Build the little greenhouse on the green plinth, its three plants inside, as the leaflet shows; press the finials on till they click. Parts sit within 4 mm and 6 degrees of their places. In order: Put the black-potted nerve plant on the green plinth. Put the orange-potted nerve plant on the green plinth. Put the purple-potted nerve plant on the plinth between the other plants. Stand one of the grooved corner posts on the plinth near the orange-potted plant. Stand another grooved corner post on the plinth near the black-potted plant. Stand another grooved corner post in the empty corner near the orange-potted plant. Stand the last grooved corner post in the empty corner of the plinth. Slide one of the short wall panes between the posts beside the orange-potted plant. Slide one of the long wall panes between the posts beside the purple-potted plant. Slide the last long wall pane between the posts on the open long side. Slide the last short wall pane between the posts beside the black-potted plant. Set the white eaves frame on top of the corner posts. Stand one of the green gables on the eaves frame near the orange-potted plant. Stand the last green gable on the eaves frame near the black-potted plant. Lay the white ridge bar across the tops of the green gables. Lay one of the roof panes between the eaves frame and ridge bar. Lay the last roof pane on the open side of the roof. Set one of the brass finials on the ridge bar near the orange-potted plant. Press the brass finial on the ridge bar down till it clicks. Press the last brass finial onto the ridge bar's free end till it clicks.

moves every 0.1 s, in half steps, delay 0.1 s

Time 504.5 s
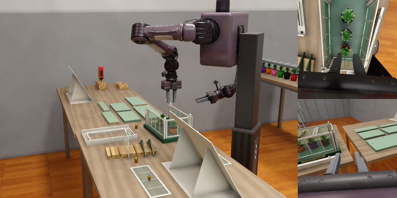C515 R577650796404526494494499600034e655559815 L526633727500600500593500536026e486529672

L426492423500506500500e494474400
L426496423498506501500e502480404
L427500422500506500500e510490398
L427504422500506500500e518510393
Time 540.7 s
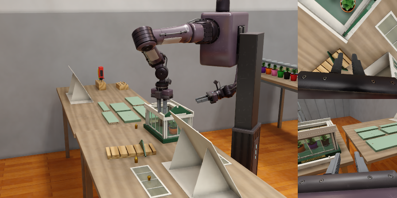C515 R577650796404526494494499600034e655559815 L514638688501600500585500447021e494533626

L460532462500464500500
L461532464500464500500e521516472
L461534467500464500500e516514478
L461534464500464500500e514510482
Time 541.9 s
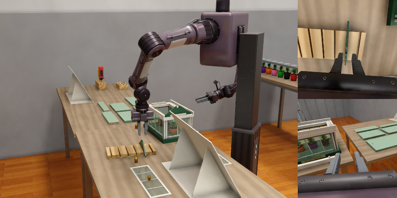C515 R577650796404526494494499600034e655559815 L489661668500600500598500519021e501539616

L501508502
hold
hold
hold
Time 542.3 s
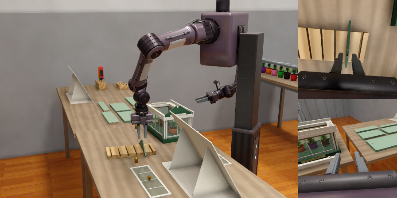C515 R577650796404526494494499600034e655559815 L489664668500600500598500520021e500540617

hold
hold
L503498500
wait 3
L500514500
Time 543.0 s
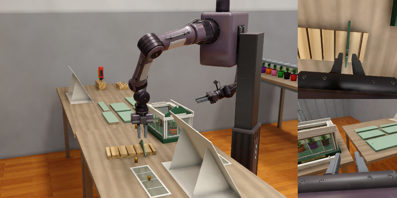C515 R577650796404526494494499600034e655559815 L489664668500600500598500519021e500540617

L501532502500498500500
L501536502
L500532500
L500528500
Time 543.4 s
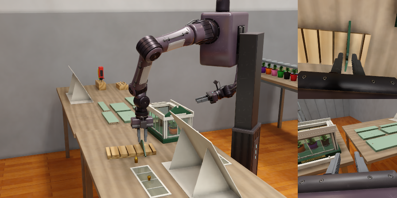C515 R577650796404526494494499600034e655559815 L489671668501600500598500520021e499543620

L502526499e491512519
L502522499e491510519
L502516499
L502508499
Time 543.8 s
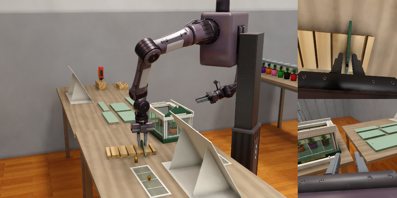C515 R577650796404526494494499600034e655559815 L489676668500600500598500520021e497546624

hold
L502500499
L502500499500500500478
hold
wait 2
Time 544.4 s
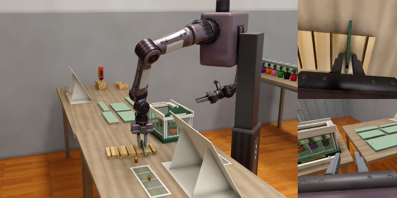C515 R577650796404526494494499600034e655559815 L489677668501600500598500520021e497547625

hold
hold
hold
hold
L502496499
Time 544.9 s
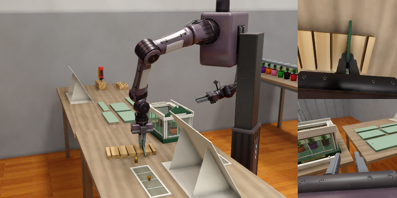C515 R577650796404526494494499600034e655559815 L489677668501600500598500520005e497547625

L502486499
L502476499
L502466499
L500454500500502500500
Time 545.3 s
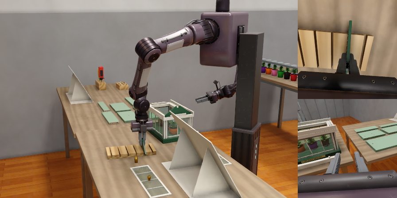C515 R577650796404526494494499600034e655559815 L489673668500600500598500520005e498544622

L501436502500506500500
L505420506500512500500
L510410520500522500500
L513406535500532500500e503468490
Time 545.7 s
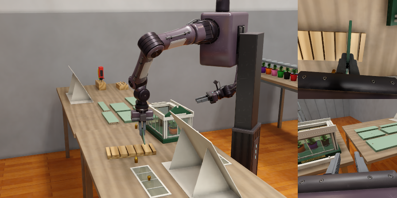C515 R577650796404526494494499600034e655559815 L489658670500600500599500513005e501539616

L519412553500536500500e488472511
L524422567500538500500
L530436577499538498500
L533446585499538498500
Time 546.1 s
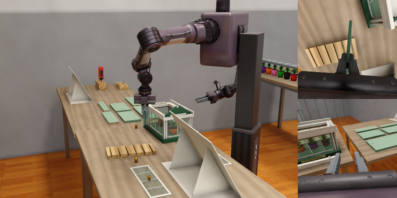C515 R577650796404526494494499600034e655559815 L494638685500600500598500481005e497533620

L533458592500538500500
L536466595500536500500
L536472595500536500500e462488603
L535478598500538500500
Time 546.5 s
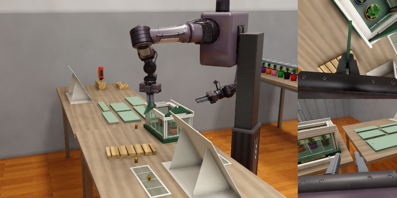C515 R577650796404526494494499600034e655559815 L501631703500600500590500457005e490532634

L534484599501538502500
L534488599503538500500
L531492599502536499500
L529496600500536500500e508496611
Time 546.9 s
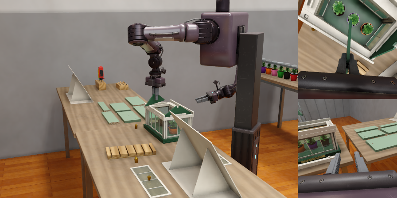C515 R577650796404526494494499600034e655559815 L508628726500600500574500433005e486531659

L526500600500538500500e518498611
L525502601503538500500e524500604
L522506598503536500500
L516506593501532502500
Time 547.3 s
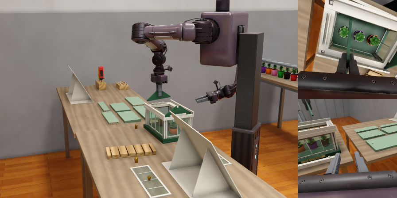C515 R577650796404526494494499600034e655559815 L515629752500600500549500413005e491531688

L509508583502524499500
L503514568502514499500
L496518542501506502500
L492522523501502502500
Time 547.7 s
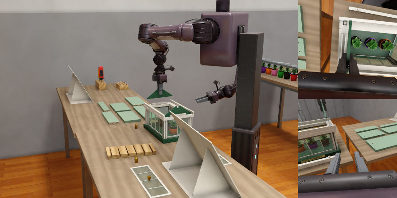C515 R577650796404526494494499600034e655559815 L516631767500600500537499407005e497532700

L493520508
L499516498
L502510496
hold
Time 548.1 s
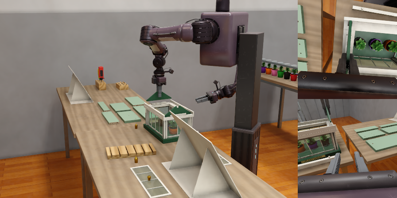C515 R577650796404526494494499600034e655559815 L515636769500600500537500407005e500535703

hold
hold
L499502496513500500500
L499504496526500501500
L501506492528498504500
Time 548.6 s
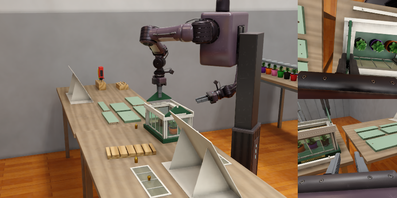C515 R578650796404526494494499600034e655559815 L515637769499600506537506407005e496536698

L501508492525498507500
L500506493519500506500
L499504496511500504500
L500504497503500508500
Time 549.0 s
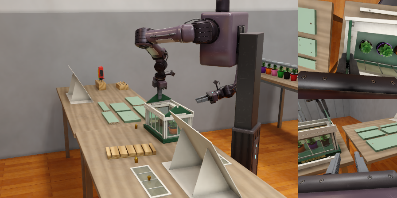C515 R577650796404526494494499600034e655559815 L515638768496597522537522410005e493538691

L500506497499500508500
L502506499
L502506496500500503500
hold
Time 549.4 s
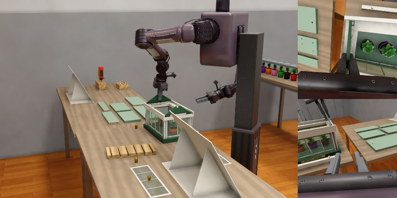C515 R577650796404526494494499600034e655559815 L515640768492597523536524410005e493538691

L502502493497500500500
L502504496489500496500e512494526
L500504500478500491500
L498504504473500490500
